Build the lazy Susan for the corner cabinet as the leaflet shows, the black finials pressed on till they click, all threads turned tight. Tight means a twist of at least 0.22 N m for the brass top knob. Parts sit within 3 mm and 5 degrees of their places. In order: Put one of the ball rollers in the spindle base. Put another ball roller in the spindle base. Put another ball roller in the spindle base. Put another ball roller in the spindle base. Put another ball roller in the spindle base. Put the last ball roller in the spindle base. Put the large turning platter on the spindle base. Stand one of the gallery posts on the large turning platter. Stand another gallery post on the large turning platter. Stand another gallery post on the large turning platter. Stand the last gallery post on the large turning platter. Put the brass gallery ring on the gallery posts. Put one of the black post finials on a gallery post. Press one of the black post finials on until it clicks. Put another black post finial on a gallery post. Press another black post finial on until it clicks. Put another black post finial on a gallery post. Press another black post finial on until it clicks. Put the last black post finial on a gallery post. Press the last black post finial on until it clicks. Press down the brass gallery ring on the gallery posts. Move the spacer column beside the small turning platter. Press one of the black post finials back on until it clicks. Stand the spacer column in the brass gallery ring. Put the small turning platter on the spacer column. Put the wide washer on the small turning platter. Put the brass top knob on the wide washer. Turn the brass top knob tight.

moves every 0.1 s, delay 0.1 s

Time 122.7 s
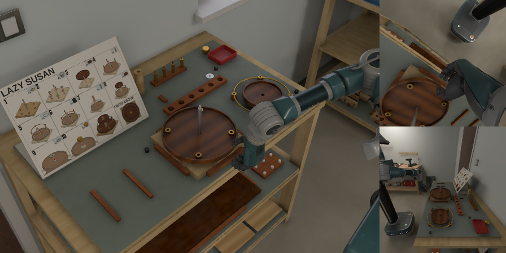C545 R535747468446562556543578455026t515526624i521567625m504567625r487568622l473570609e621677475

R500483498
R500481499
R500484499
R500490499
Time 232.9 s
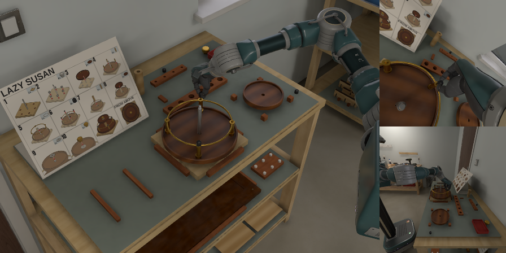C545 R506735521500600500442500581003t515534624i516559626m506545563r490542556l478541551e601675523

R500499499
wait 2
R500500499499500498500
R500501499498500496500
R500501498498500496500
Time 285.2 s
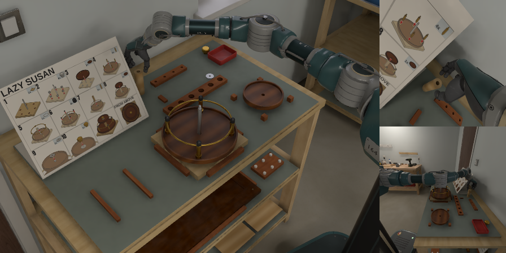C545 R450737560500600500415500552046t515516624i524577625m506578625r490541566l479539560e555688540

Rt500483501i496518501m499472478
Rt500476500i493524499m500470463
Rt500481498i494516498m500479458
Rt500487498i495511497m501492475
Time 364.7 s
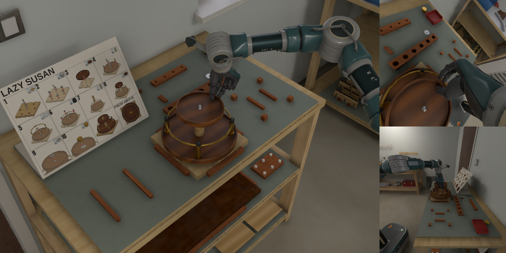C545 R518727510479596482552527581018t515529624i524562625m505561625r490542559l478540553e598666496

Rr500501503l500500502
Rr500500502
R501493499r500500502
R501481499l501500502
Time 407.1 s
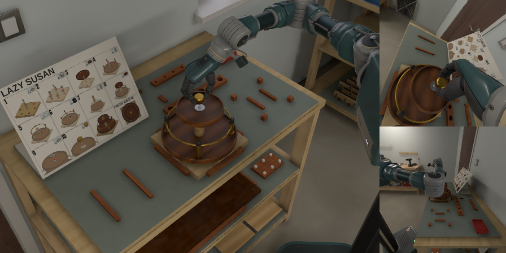C545 R505717495500600500406500465026t515525624i524567626m506566625r490543556l478541551e586681561

Re503486500
Re503484500
Re503483500
Re502483500
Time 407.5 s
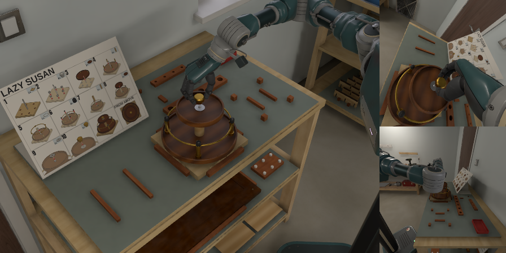C545 R505717495500600500406500465026t515525624i524567626m506566625r490543556l478541551e587675561

Re502486500
Re502487500
Re501487499
Rt501519495i498487496m500493498e501487499
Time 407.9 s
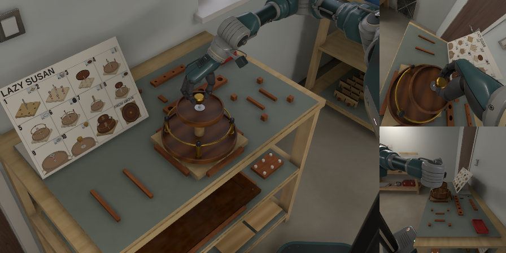C545 R505717495500600500406500465026t515525624i524567626m506566625r490543556l478541551e587669561

R501499498e501487499
Re501486499
Re501485499
Re501485499
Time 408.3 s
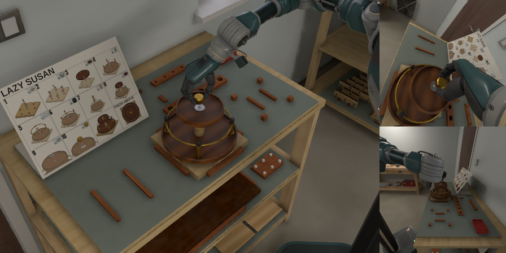C545 R505717495500600500406500465026t514525624i523567626m506567625r490543556l478541551e587663561

Re501486499
Re501489499
R501498499e500492499
Re500493499
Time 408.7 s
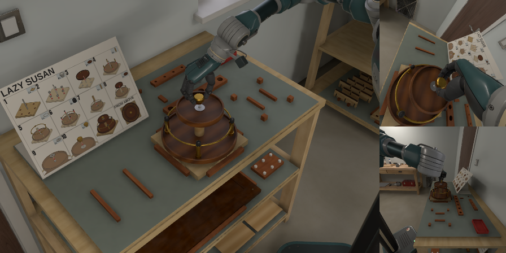C545 R505717495500600500406500465026t514525624i523566626m506567625r490543556l478541551e587657560

hold
Re500495500
Re500497500
hold
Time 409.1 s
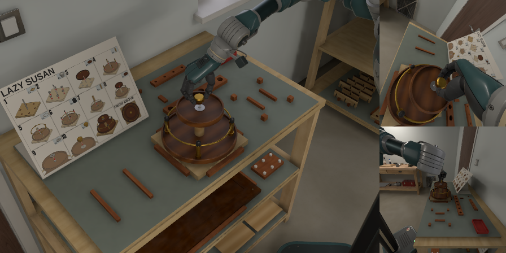C545 R505717495500600500406500465026t514525624i523566626m506567625r490543556l478541551e587655560

hold
hold
R502500499500497500500
R503502500500494500500
R503503501501494500500
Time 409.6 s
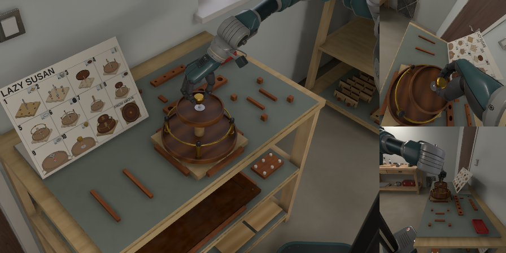C545 R505717495500600500407500463026t514525624i523566626m506567625r490543556l478541551e587655560

R503502500501494500500
hold
R501499499
Rt503519495
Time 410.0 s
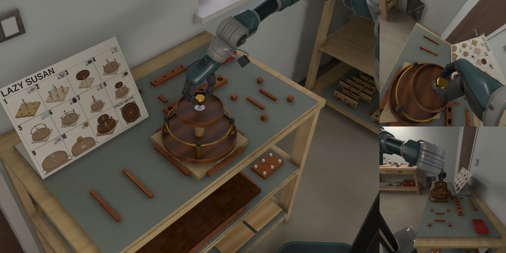C545 R505719496500600501410501456026t514525624i523566626m506567625r490543556l478541551e588654560

hold
hold
R501503497
R501506496
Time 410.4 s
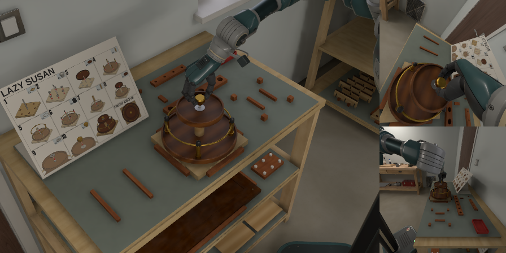C545 R505719496500600501410501456026t514525624i523566626m506567625r490543556l478541551e588654560

R502507497
R502505498
R502503499
hold
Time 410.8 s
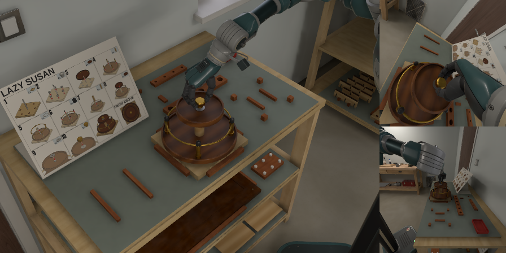C545 R505721495500600501410500456026t514525624i523566626m506566625r490543556l478541551e588656559

hold
R501501498500500499500
hold
hold
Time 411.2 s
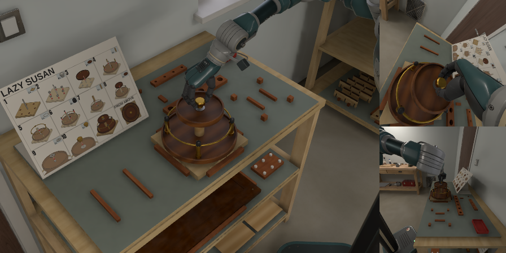C545 R505721495500600500410500456026t514525624i523566625m506566625r490543556l478541551e587656559

hold
R502502498500502500500
R501502498500511500500
R501503498501522499500
R501503498501537499500
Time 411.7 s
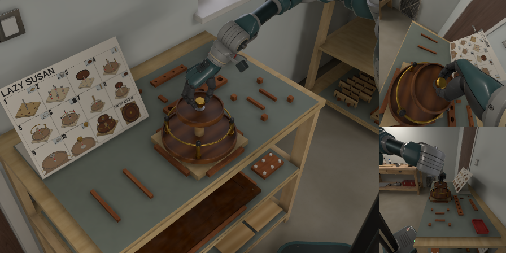C545 R505721495500600500408500462026t514525624i523566625m506566625r490543556l478541551e587656559

R501503498500548500500e488526484
R502503498500554500500
R502503498500557500500t505520495i499489497
R503503499501558500500e468525467
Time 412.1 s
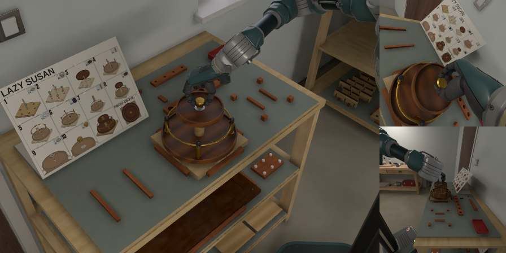C545 R505721495501600500406501533026t513525624i523566625m506566625r490543556l478541551e582665553

R504504499501557499500e462509468
R503504499501557499500e457492470
R502504499501557499500e458484471
R502504499501557499500e460477472
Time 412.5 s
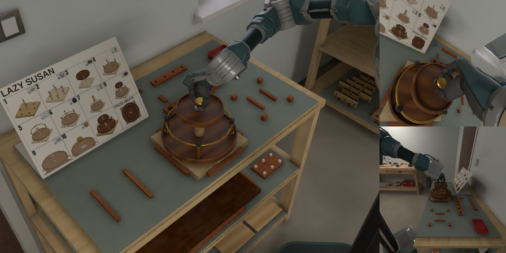C545 R505721496500600500460500592026t514525624i524566625m506567625r490543556l478541551e567669540

R501504499500557499500e463470474
R501504499500557499500e469471476
R502503499500558499500e477479479
R502504498500558499500e484485483
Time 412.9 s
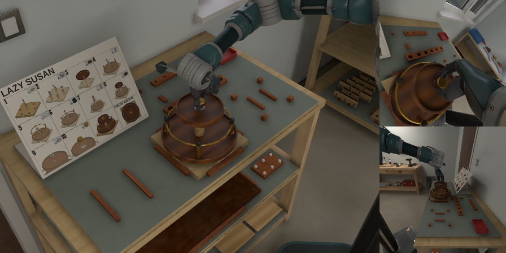C545 R505721496500600501540500592026t514525624i524566625m506567625r490543556l478541551e552658529

R503504498500557499500e488484488
R503504498500557500500t505520495i498488496e491479494
R503503498500555500500e494482499
R502503499500537500500
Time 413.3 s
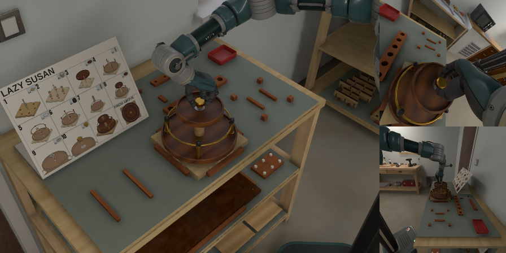C545 R505721496500600501594499533026t515525624i524566625m506566625r490543556l478541551e547650524

R502503499
hold
R502503499499501499500
hold
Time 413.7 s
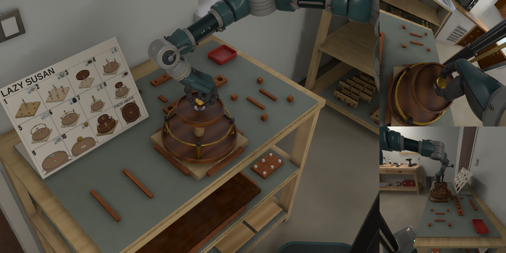C545 R505721496500600501599500511026t516525624i524566625m506566625r490543556l478541551e547647525

hold
R502500499
R502497499
R502497499
R502497499
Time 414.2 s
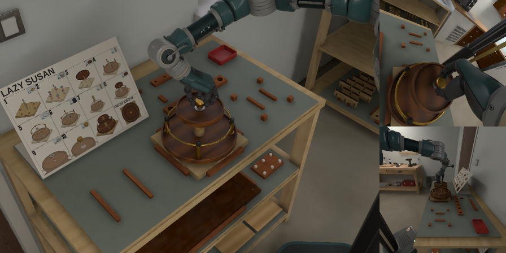C545 R505721496501600500599499511026t516525624i524566625m506566625r490543556l478541551e547647525

hold
Rt502520494
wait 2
R502499499
R502500499501502500500
R502500498501511500500
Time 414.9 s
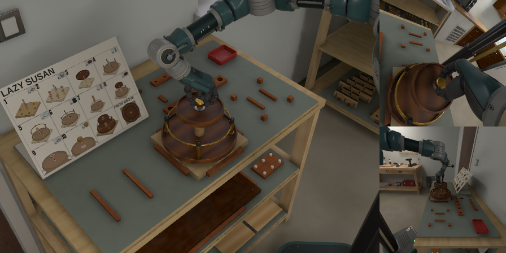C545 R505721496501600500599499511026t515525624i524566625m506566625r490543556l478541551e547647526

R501500498500522500500
R501500499500535501500
R501500499500544501500
R501500499500548500500
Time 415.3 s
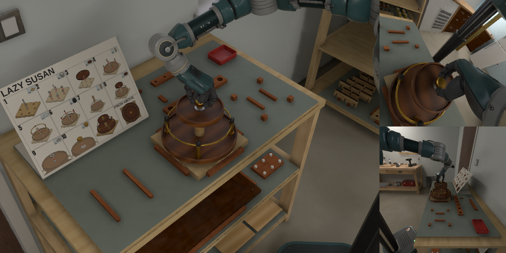C545 R505721495500600501596500473026t515525624i524566625m506566625r490543556l478541551e549649528

R501500499500548500500e522500527
R501500499500548501500
R501500499500548501500
R501500499499548501500
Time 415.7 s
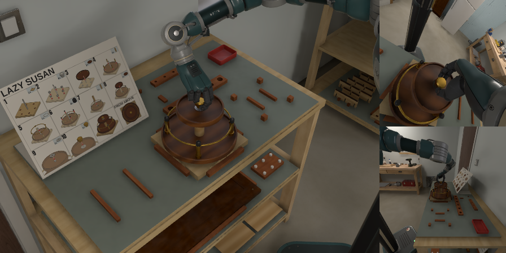C545 R505721495501600502556501417026t515525624i524566625m506566625r490543556l478541551e558649540

R501499499500548501500
R501499499500549501500
R501499499500545501500
R501499499499529501500
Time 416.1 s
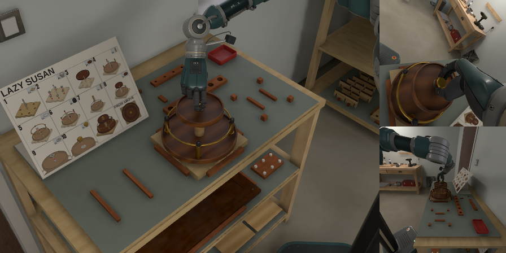C545 R505721495502600501489501401026t515525624i524566625m506566625r490543556l478541551e571648552

hold
hold
hold
Rt501510498i499494499m500496499
Rt499500500i500499500m500500501
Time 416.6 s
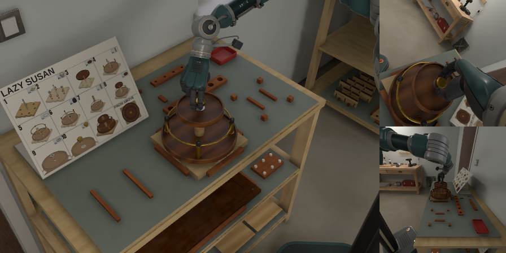C545 R505721495501600500473501404027t515525624i524567625m506567625r490543556l478541551e576646556

Rt500499500i500501500m500501500
Rt500499500i500502500m500502500
Rt500499500i500502500m500502500
Rt500498500i500503500m500503500
Rt500494500i500506500m500507500r500498503l500499502
Rt500495500r500497504l500498505
Rt501497500r500498507
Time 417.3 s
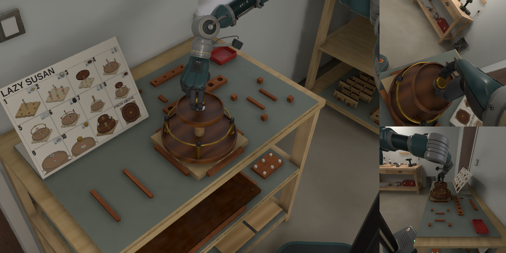C545 R505721495501600500473501404033t514522624i524570625m506570626r490543556l478541551e576646556

hold
Rr500500504l501500502
Rl501500502
R501499499500494500500r500500502
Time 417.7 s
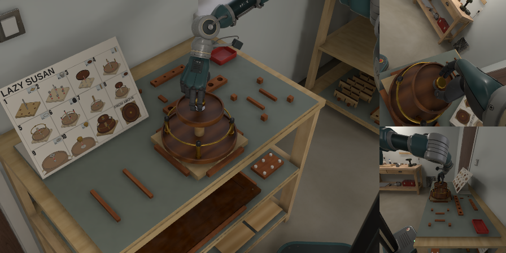C545 R505721495501600500473501404042t515518624i524575625m506575626r490540563l478539557e576646556

R501500499500484500500r500500502l500500502
R501500499501470500500t500501500
R501501499501456500500
R500500498500448500500
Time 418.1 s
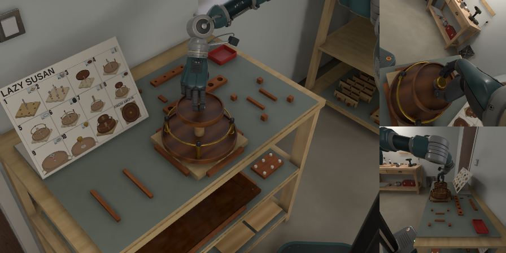C545 R506722496501600501496501400042t515518624i524575625m506575626r490540566l478539559e572648553

R501500498500445499500
R502498498500444499500e461499462
R502498498501444499500
R501498498501444500500
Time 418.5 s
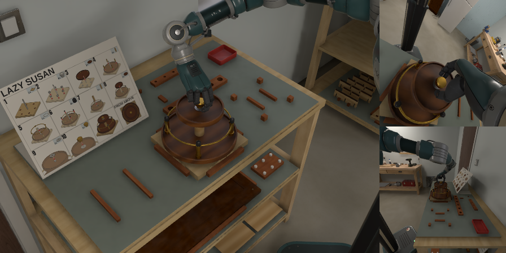C545 R505722495500600500559500419042t515518624i524575625m506575626r490540566l478539559e557650539

R502499498501444500500
R502500499501444500500
R501499500501445500500
R501499499501445500500e488481484
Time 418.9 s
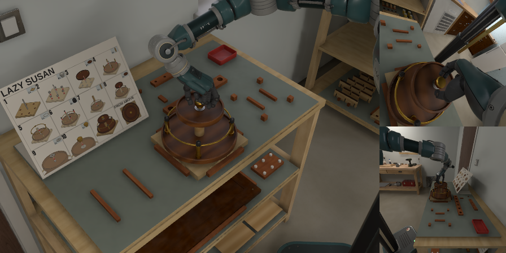C545 R505721495500600500599500487042t515518624i524575625m506575626r490540566l478539559e548648527

R501499499501444500500
R501498499501444500500
R502499499501445500500
R501499499501445500500e502482506
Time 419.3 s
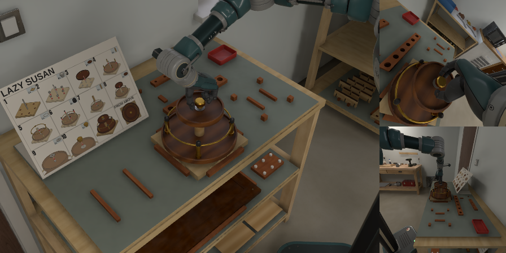C545 R505721495501600500571499571042t515518624i524575625m506575626r490540566l478539559e545641523

R501499499500445500500
R501499499500445500500e511486519
R502499499500445500500
R501498499500445500500
